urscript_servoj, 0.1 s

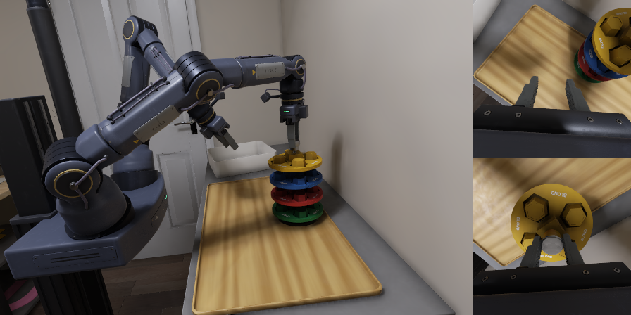R joints -21 67 21 36 -37 90 -115, 610 38 1066, 0 0 -100, 50 87 0, 34. L joints -41 20 -6 125 -66 52 -69, 411 125 1061, 50 29 -82, 50 -86 0, 44. Torso joints 578. Base. Camera 406 -795 1289, 2 96 -29, 99 -6 -10
servoj([-0.3627, 1.1748, 0.3738, 0.6285, -0.6390, 1.5689, -2.0106]) # right
rq_move(175) # right
servoj([-0.7108, 0.3565, -0.0960, 2.1859, -1.1475, 0.9054, -1.2033]) # left
rq_move(152) # left
set_torso([0.578])
set_base([0.000, 0.000, 0.0000])

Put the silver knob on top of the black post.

servoj([-0.3583, 1.1769, 0.3724, 0.6429, -0.6400, 1.5543, -2.0059]) # right
rq_move(198) # right
set_base([0.000, 0.000, -0.0001])
